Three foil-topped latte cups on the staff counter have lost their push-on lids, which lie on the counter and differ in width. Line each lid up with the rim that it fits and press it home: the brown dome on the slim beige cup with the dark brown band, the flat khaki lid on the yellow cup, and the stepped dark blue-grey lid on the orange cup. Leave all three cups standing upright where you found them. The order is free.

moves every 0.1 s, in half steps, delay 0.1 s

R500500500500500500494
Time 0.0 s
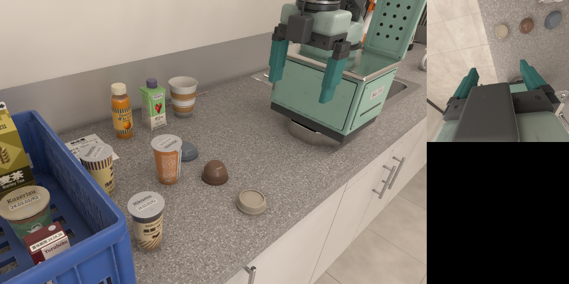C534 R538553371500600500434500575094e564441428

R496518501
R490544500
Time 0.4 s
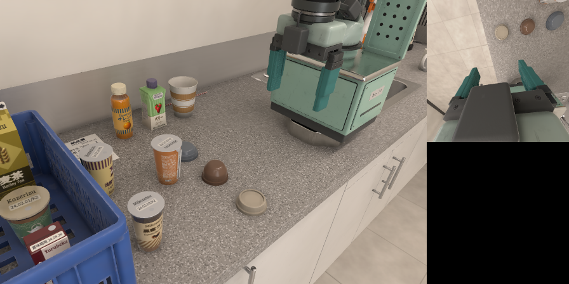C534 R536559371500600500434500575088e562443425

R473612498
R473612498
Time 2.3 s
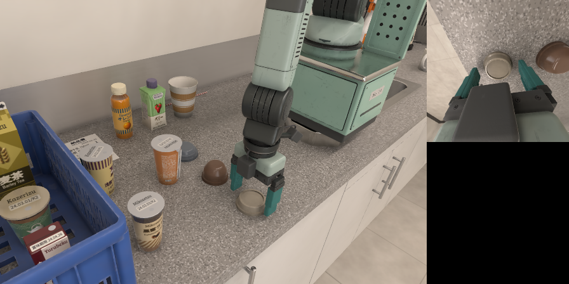C534 R525619370500600500434500575088e537482391

hold
hold
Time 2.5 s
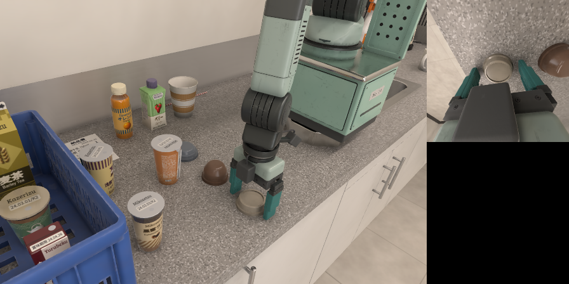C534 R525621370500600500434500575088e536484390

hold
R500500500500500500473
hold
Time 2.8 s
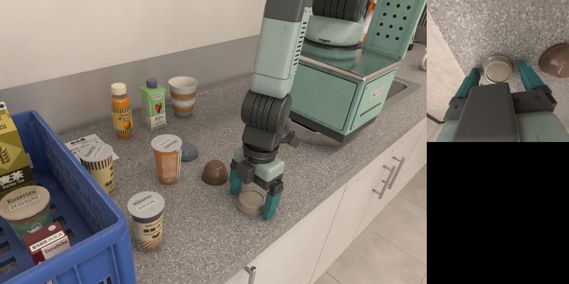C534 R525621370500600500434500575088e536484390

hold
hold
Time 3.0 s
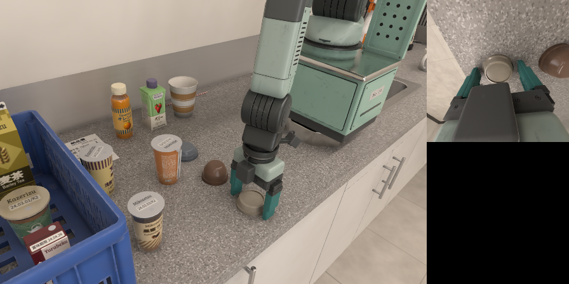C534 R525621370500600500434500575077e536484390

hold
hold
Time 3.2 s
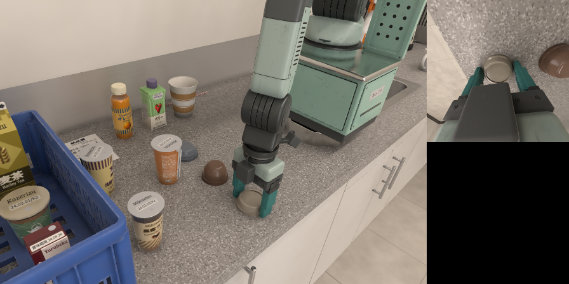C534 R525621370500600500434500575069e536484390

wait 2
R498474500
R492446501
R478420501
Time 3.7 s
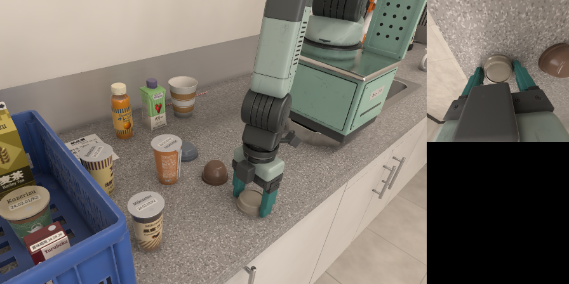C534 R525619370500600500434500575069e537483391

R462412502
R444414502
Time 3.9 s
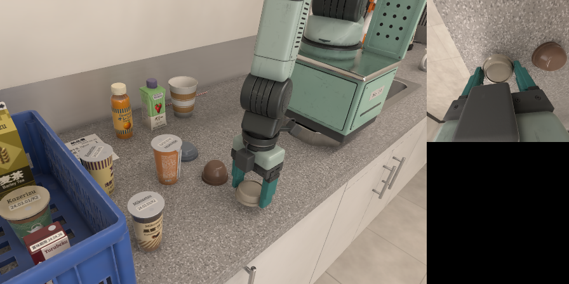C534 R523612370500600500433500575069e538476394

R432426504
R416436505
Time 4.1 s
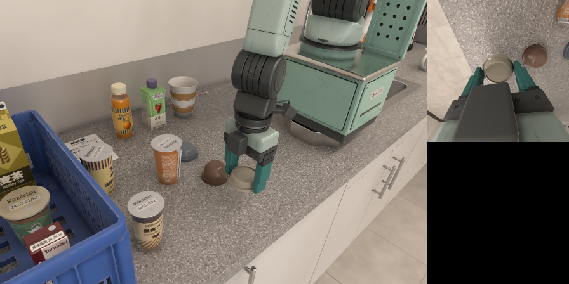C534 R518602370500600500433500575069e537470400

R408446506
R404458506
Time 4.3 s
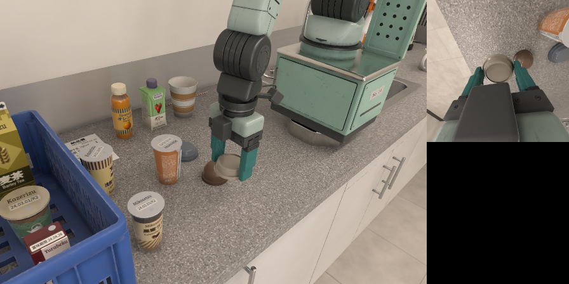C534 R509595371500600500434500575069e534467405

R402468507
R398476505
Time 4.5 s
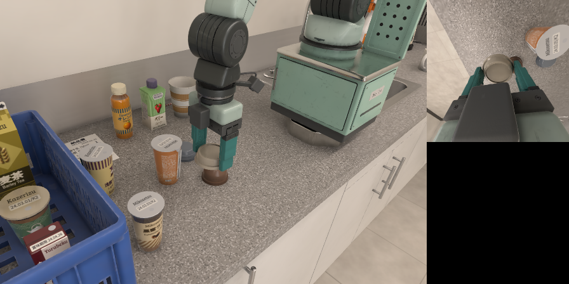C534 R499591372500600500434500575069e530467409

R398480505
R394484506
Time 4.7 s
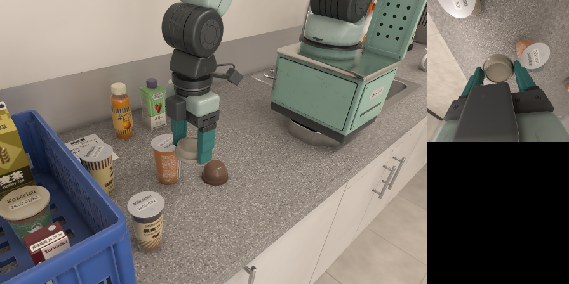C534 R489588372500600500434500575069e526468412

R398492505
R392496506
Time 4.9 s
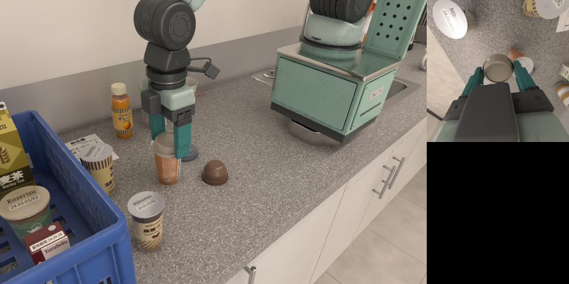C534 R478586373500600500434500575069e521472414

R394498506
R394502506
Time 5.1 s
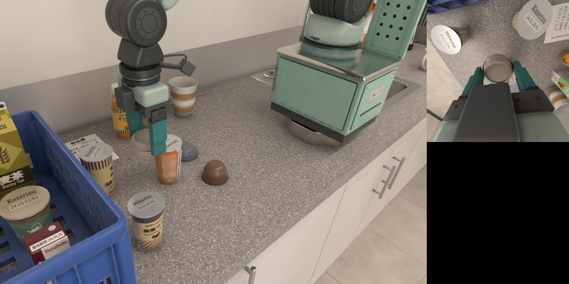C534 R467586374501600500434500575069e516477415

R400506505
R410508506
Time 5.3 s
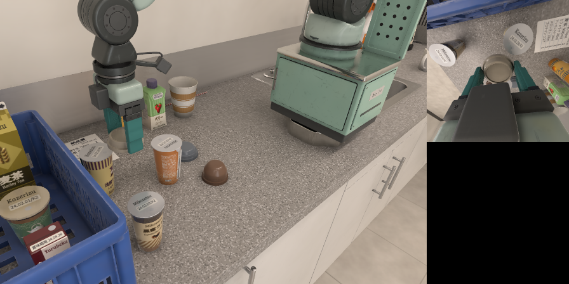C534 R456585374501600500434500575069e511483416

R426510505
R448510502
